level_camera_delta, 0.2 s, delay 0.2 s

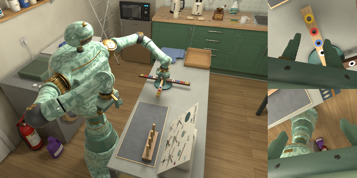R -139 685 619, 0 100 0, -52 0 -86, 110. L 193 971 1204, -12 99 -6, -60 -2 80, 47. Base. Camera 1127, -2 65 76, 100 3 0

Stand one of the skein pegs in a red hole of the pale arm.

R500500500 L475493411494466505500 B500500500
